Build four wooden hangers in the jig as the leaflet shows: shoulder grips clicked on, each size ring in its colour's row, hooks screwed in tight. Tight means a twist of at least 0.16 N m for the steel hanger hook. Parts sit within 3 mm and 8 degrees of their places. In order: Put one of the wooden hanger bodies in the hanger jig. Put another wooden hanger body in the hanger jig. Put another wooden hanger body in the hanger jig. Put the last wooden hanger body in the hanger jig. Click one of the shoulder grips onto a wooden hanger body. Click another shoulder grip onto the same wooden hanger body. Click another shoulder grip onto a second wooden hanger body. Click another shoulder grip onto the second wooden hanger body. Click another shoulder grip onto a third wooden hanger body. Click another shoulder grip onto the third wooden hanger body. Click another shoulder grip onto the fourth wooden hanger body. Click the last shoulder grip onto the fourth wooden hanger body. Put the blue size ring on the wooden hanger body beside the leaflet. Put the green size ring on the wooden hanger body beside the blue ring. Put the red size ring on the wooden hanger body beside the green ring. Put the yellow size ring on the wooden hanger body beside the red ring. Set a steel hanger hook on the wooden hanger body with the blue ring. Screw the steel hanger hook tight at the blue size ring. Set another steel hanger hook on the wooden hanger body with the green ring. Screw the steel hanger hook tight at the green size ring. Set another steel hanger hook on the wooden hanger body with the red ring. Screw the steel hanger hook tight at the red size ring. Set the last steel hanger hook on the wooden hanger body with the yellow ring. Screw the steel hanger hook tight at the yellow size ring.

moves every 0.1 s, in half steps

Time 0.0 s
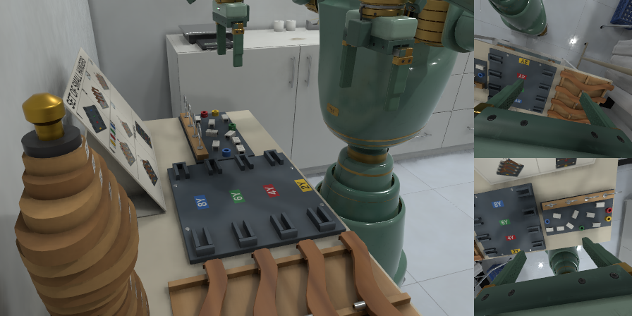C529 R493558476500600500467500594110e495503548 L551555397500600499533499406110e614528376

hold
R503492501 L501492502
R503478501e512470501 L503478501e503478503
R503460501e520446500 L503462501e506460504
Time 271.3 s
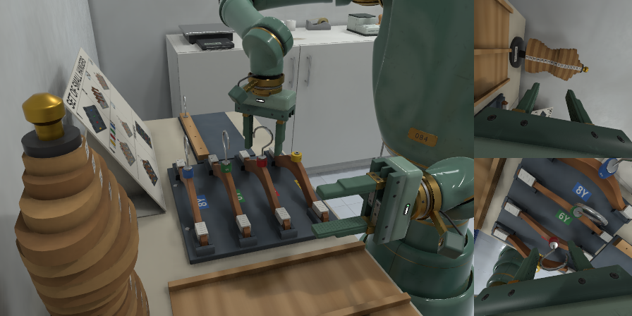C529 R511592422500600499407500537056e498525493 L523575345404500473500400501052e641569330

R501500502501390502500
R500500500500390500500
R500500500500392500500
R500500500501390502500
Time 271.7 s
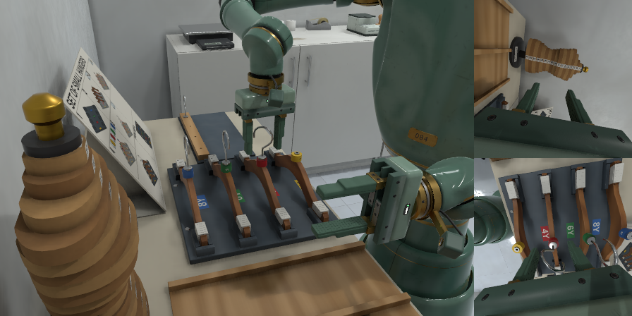C529 R511592422500600499411500455056e498528493 L523575345404500473500400501052e641569330

R500498500501392502500
R502500499500392500500
R500500500500390500500
R501500502501392502500
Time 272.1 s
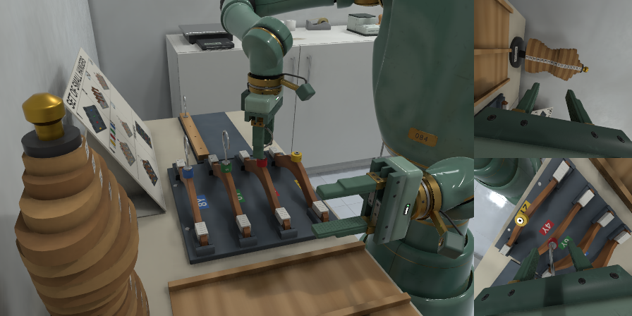C529 R510592422500600499474499403056e499530493 L523575345404500473500400501052e641569330

R501498502499390503500
R502498499500390500500
R500500500500392500500
R500500500501392502500
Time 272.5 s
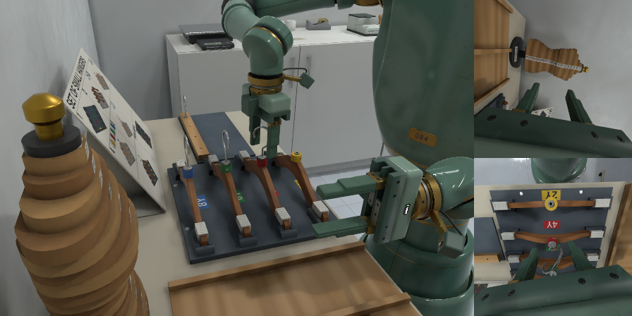C529 R511592422500600499546500411056e500533494 L523575345404500473500400501052e641569330

R501500502501390502500
R502498499500392500500
R502500499500392500500
R500500500500390500460
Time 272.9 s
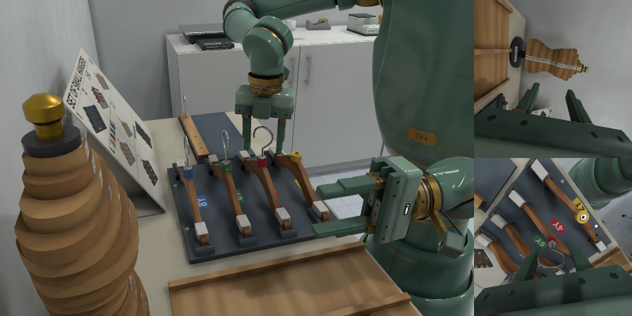C529 R511592422500600499599500485056e500536494 L523575345404500473500400501052e641569330

R501500502500392500460
R501498502501400502460
R500498500500438500484
R500500500500480500500
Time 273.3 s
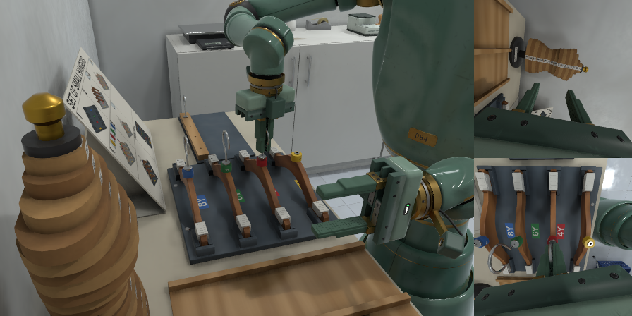C529 R511592422500600500586500551003e501538494 L523575345404500473500400501052e641569330

hold
R500500500498500501500
hold
hold
R500500500498548501500
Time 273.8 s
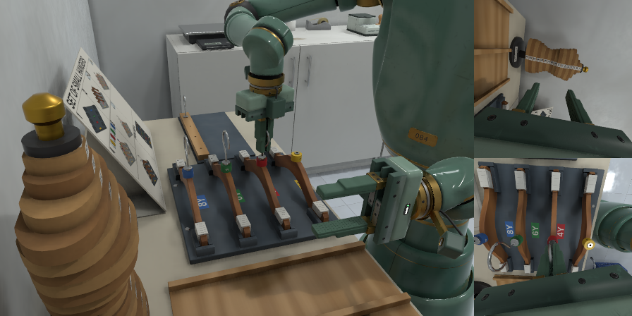C529 R511592422500600500585500552003e501539494 L523575345404500473500400501052e641569330

R500500500498594501500
R500500500498610501500
R500500500499610498500
R501500502499610498500
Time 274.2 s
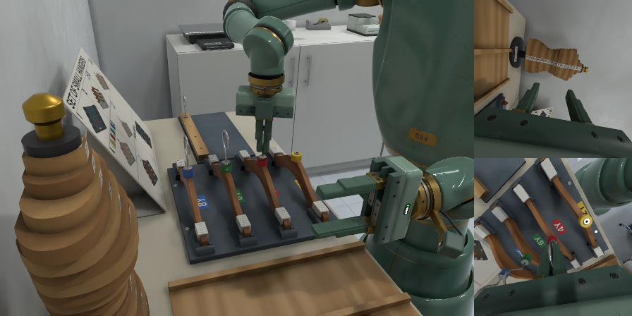C529 R510592422499600499597501477003e500536494 L523575345404500473500400501052e641569330

R503500501499610498500
R503500501499610498500
R502500499499610498500
R504500498499610498500
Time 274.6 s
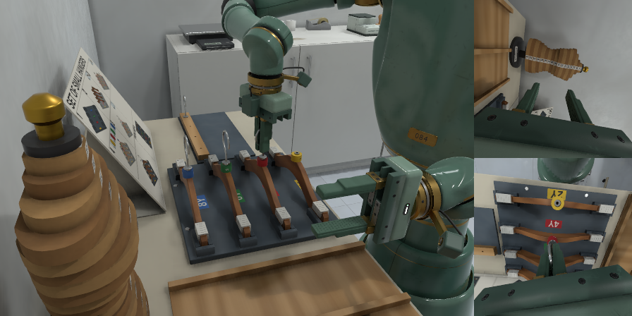C529 R510592423499600499556500417003e499532494 L523575345404500473500400501052e641569330

R504500498499610498500
R504500500499610498500e499496498
R504500498499610498500
R504500498499612498500
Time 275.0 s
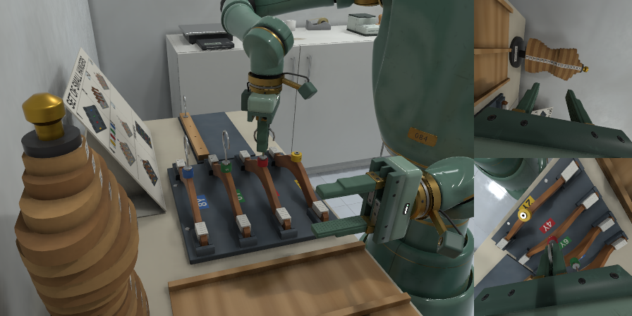C529 R510592423499600500465499406003e499530494 L523575346404500473500400501052e641569330

R503500497498606496500
R503500497499586498500
R502500495497564499500
R502502495497548499500
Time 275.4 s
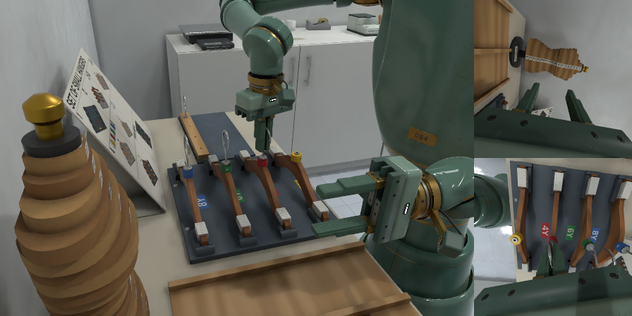C529 R510592423499600500415499448003e498528493 L523575346404500473500400501052e641569330

R502502495497538499500
R502500495498534501500
R502500495498528501500
R502500495497516499500
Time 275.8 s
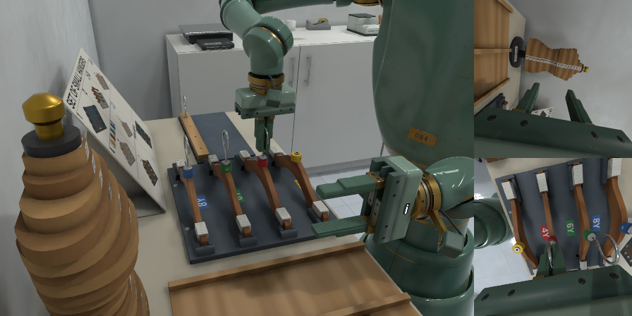C529 R510592423499600500404499471003e498527493 L523575346404500473500400501052e641569330

hold
hold
hold
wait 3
R500500496498500501527
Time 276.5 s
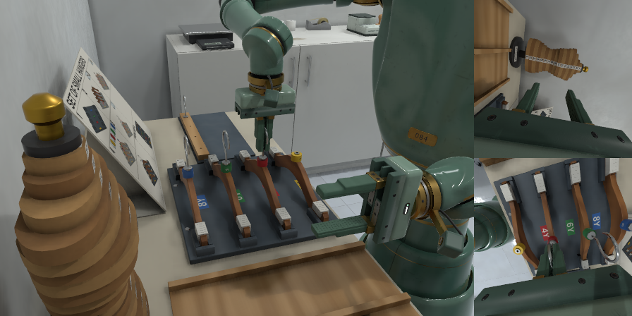C529 R510592423500600500404500473003e498527493 L523575346404500473500400501052e641569330

R501500497
R500498500
R499496503
R499490503
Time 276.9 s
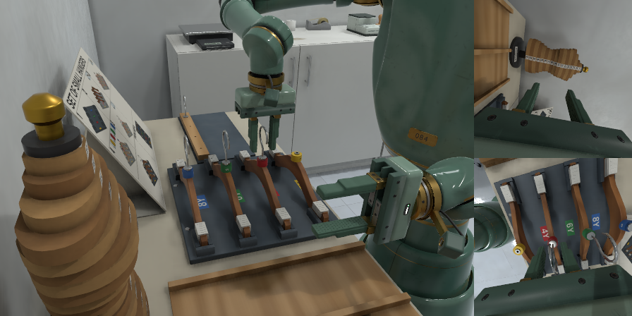C529 R510592423499600499404499473030e498527493 L523575345404500473500400501052e641569330

R500482500
R502460499
R501438502
R493434514
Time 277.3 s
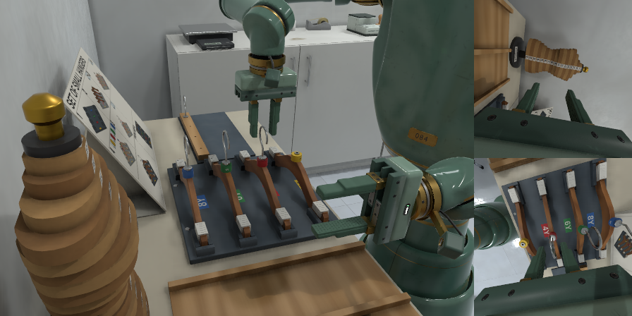C529 R510582423499600499404499473030e498522494 L523575345404500473500400501052e641569330

R482442533
R466466564
R453492594503500501500
R446508608
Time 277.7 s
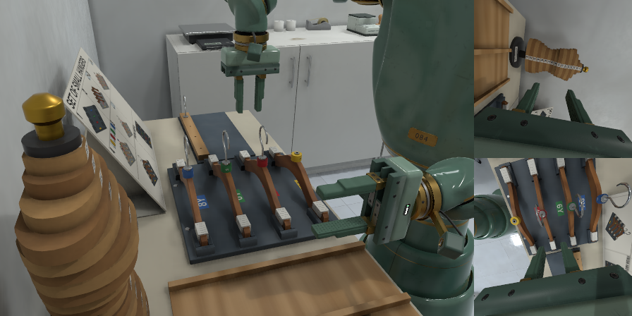C529 R502576439499600499404498473030e501518509 L523575345404500473500400501052e641569330

R444514607
R444518607
R445518609
R446516608
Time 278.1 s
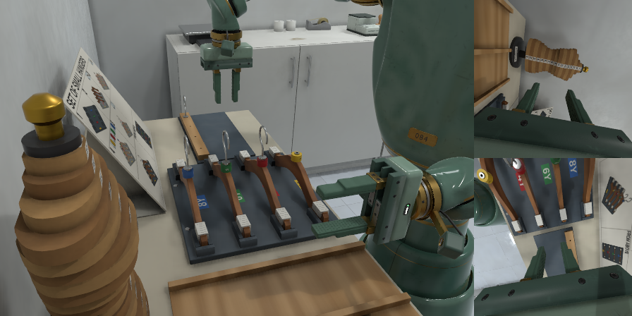C529 R489580464499600499404499473030e512517530 L523575345404500473500400501052e641569330

R446518608
R446518607
R444516607500500500500
R444516607
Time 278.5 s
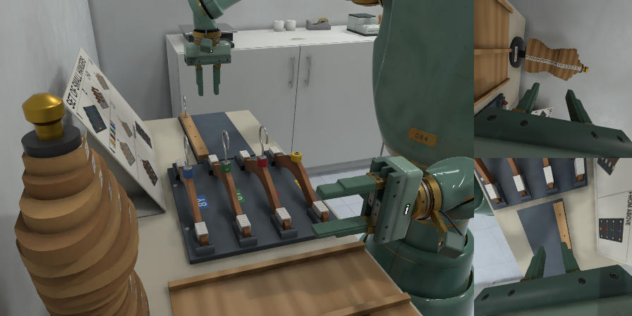C529 R477584488499600499404499473030e523515541 L523575345404500473500400501052e641569330

R444516607
R446516607
R446518607
R444518607
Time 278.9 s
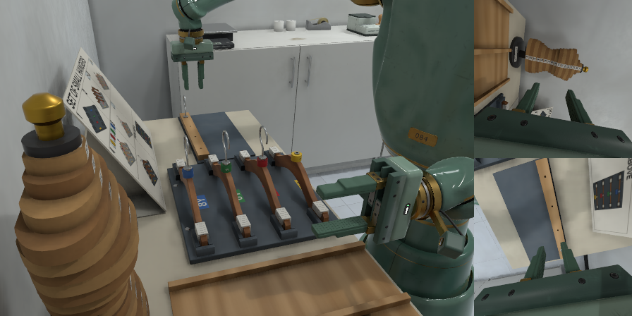C529 R465588512499600499404499473030e527514545 L523575345404500473500400501052e641569330

R448518601
R463522572
R478528543
R489526518
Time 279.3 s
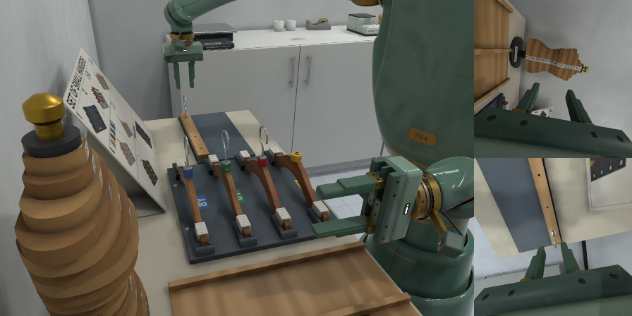C529 R458593527499600499404499473030e525515543 L523575345404500473500400501052e641569330

R497520503502500499500
hold
R501502497
hold
hold
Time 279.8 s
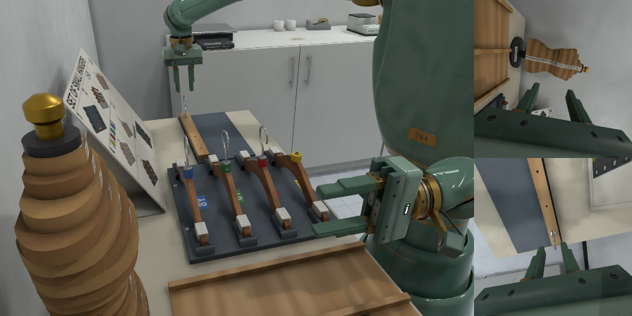C529 R457595526499600500404499473030e524516542 L523575345404500473500400501052e641569330

hold
hold
hold
R501500497
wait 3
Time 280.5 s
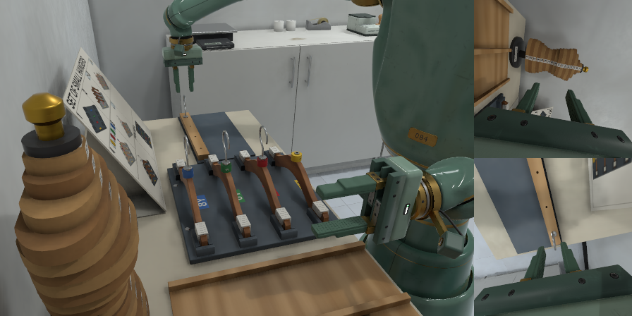C529 R458595526499600500404499473030e524516542 L523575345404500473500400501052e641569330

R500510500
R499524498499498503500
R497540497
R497550497
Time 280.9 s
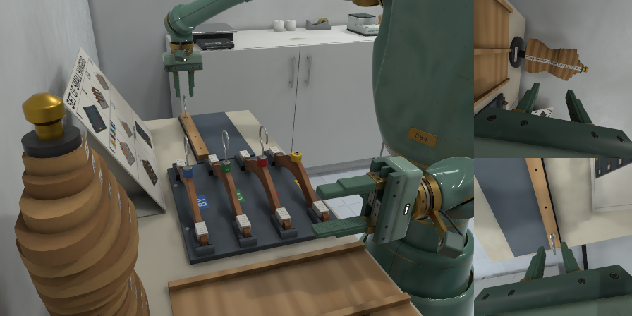C529 R457600526499600500404498473030e523517541 L523575345404500473500400501052e641569330

R498552496500498500500
R502546499
R503532501
R501516502
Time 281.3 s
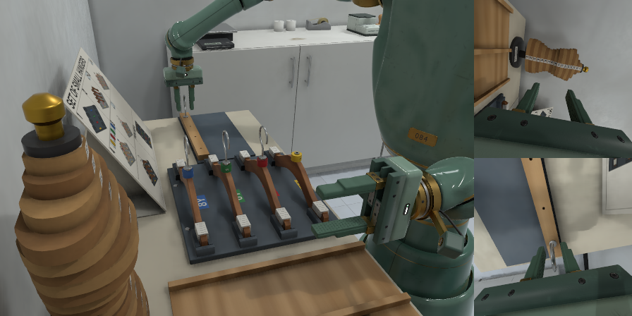C529 R457610525499600500404499472030e520520538 L523575345404500473500400501052e641569330

R500506500
hold
hold
R500498500500500500470
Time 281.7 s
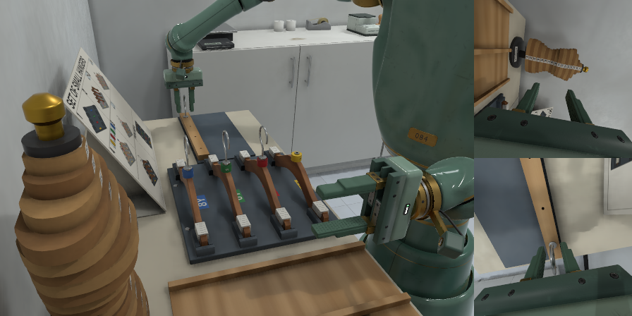C529 R457611525499600500404499472030e519521538 L523575345404500473500400501052e641569330

hold
hold
hold
hold
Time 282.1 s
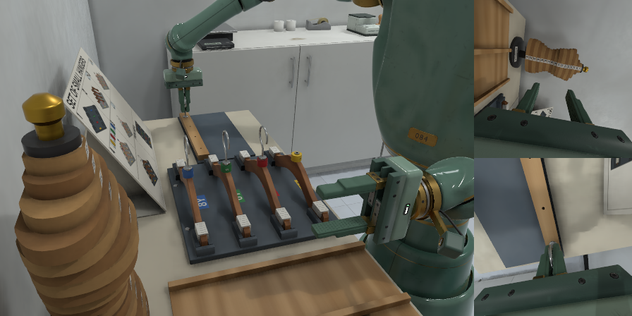C529 R457611525499600500404499472003e519521537 L523575345404500473500400501052e641569330

hold
R502490499
R504480498
R509470491
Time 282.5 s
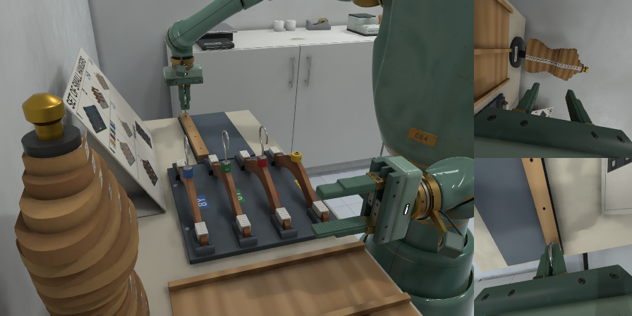C529 R457609525498600500404498472003e520520538 L523575345404500473500400501052e641569330

R520464476500502500500
R540464448
R560472424499502498500
R569474411499504498500
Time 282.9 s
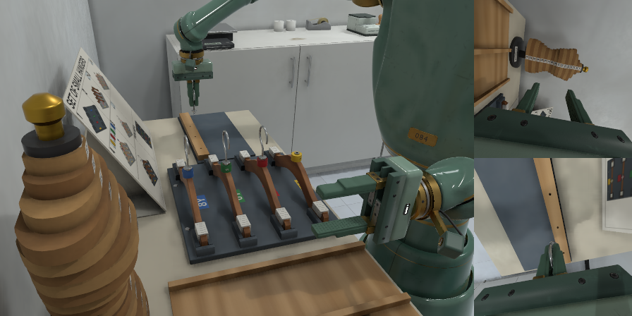C529 R467601512498600500404498473003e525516543 L523575345404500473500400501052e641569330

R570474408499504498500
R570476408499504498500
R572476407
R573476405499504498500
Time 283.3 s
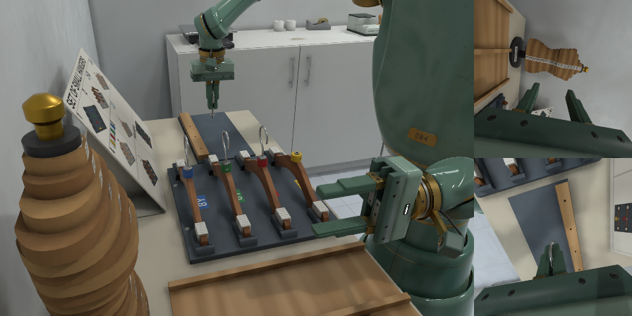C529 R482596491498600500403498476003e526514544 L523575345404500473500400501052e641569330

R571476406
R572476407498504496500
R572476407
R571476406501504497500
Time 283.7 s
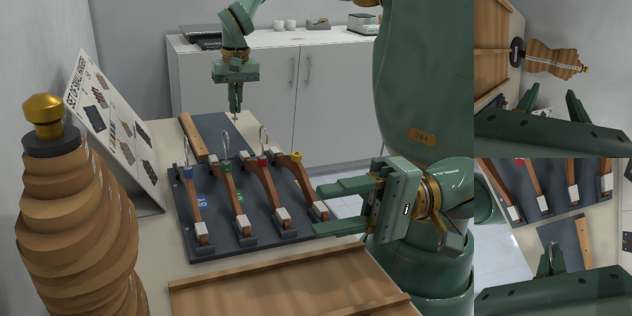C529 R498590471499600500402499479003e521517539 L523575345404500473500400501052e641569330

R569474406e449524442
R571474406500502500500e446520430
R572474407500504500500
R572476407499504498500
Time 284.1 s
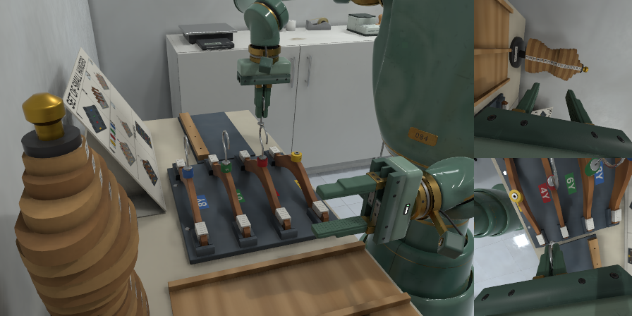C529 R513585450499600500402499482003e509523524 L523575345404500473500400501052e641569330

R570476408499504498500
R569478411499504498500
R563480418499504498500
R546494442
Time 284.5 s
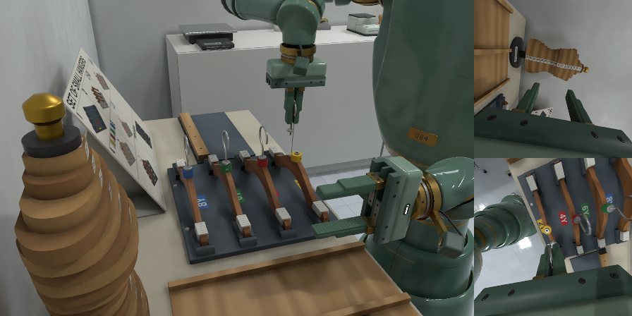C529 R527581431500600500401500484003e499525499 L523575345404500473500400501052e641569330

R528512465
R513518485
R504516498
R501508502
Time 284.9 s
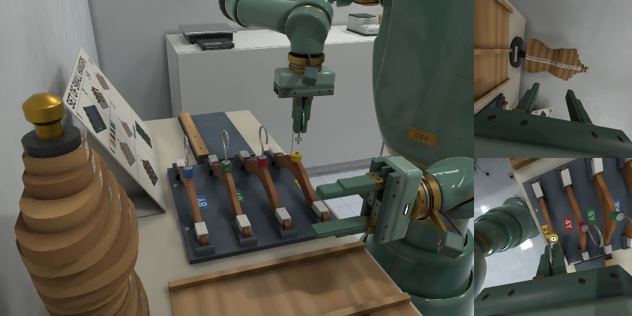C529 R530584428500600500401500485003e498527493 L523575345404500473500400501052e641569330

R498502501
hold
hold
hold
R501504502
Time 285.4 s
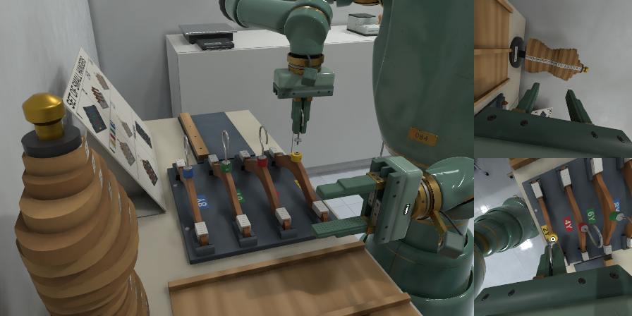C529 R530584428500600500401500484003e498527493 L523575345404500473500400501052e641569330

R500510500
R502518499500502500500
R502520499
R500518500499500503500
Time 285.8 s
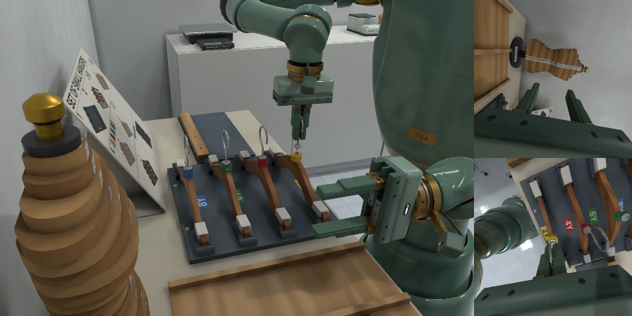C529 R530588428500600500401500485003e499530493 L523575345404500473500400501052e641569330

R500514500
R502512499
R500512500
R500512500
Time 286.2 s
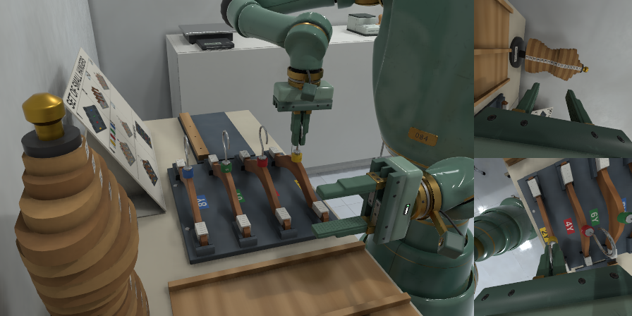C529 R530591428499600500401499485003e499532493 L523575345404500473500400501052e641569330

R501508502
R500508500
hold
hold
R498508501497542499500
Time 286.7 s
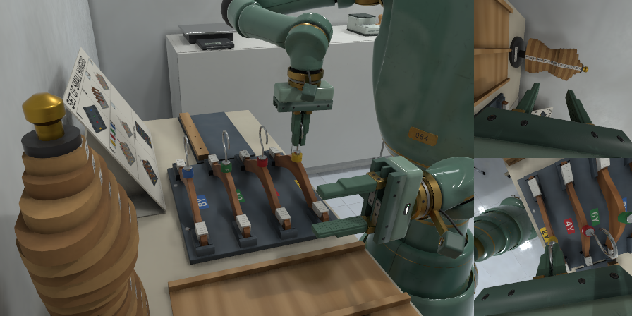C529 R530591428499600500401499485003e499532493 L523575345404500473500400501052e641569330

R498510501497586499500
R500510500498598501500
R500508500498600501500
R500508500497600499500
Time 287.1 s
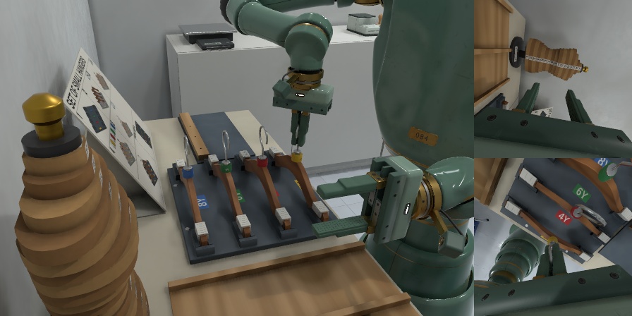C529 R530591428499600500415499552003e499530492 L523575346404500473500400501052e641569330

R500506500499600498500
R500504500499600498500
R500502500498600501500
R502500499498600501500
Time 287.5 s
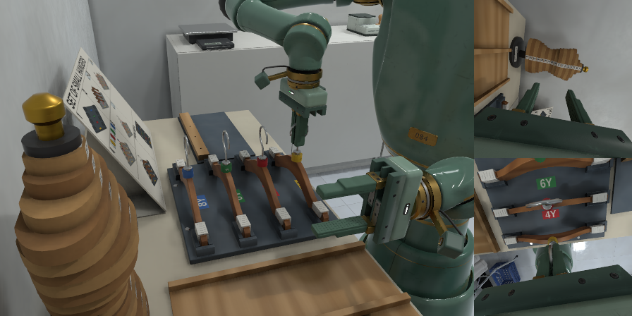C529 R530591428499600500474500596003e498527492 L523575345404500473500400501052e641569330

R502500499500594500500
R500500500500558500500
hold
hold
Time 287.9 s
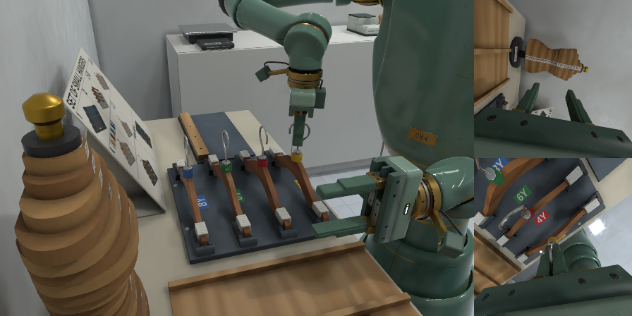C529 R530591428499600500518500598003e498525492 L523575345404500473500400501052e641569330

hold
R501500497500496500540
R501500497500486500540
R502500499500464500540
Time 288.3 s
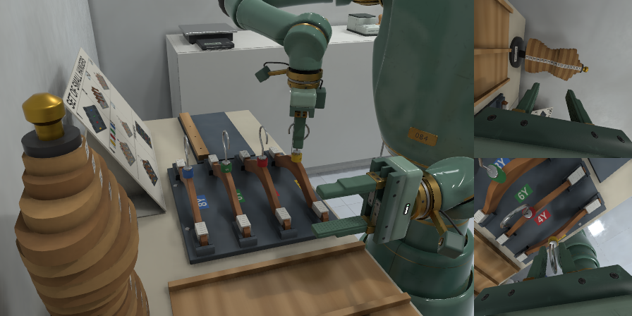C529 R530591428500600500513500599039e498525491 L523575345404500473500400501052e641569330

R501498502500442500517
R501498502500420500500e503516505
R500500500500400500500
R500500500501392502500
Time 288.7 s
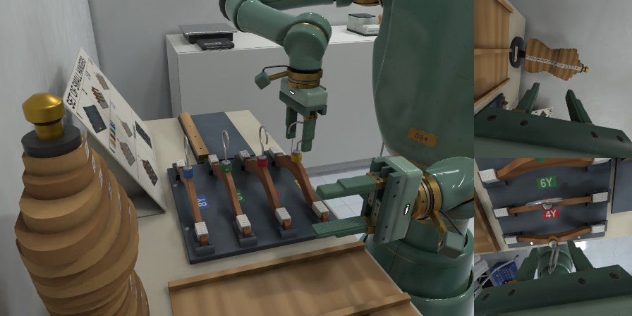C529 R530591428500600499465501594056e498528492 L523575345404500473500400501052e641569330

R500500500501392502500
R503500501500390500500
R501500502500390500500
R500500500501392502500
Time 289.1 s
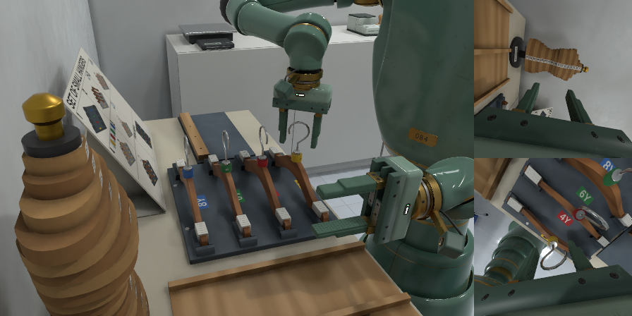C529 R530591428500600499404500527056e499530493 L523575345404500473500400501052e641569330

R500500500501390502500
R500498500500390500500
R500498500500390500500e506518504
R500500500501392502500
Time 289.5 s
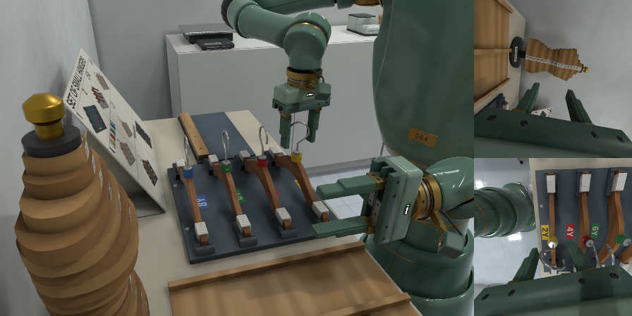C529 R530591428500600499416499446056e500533494 L523575345404500473500400501052e641569330

R502500499501390502500
R500500500501392502500
R501500502500392500500
R501500502500390500500
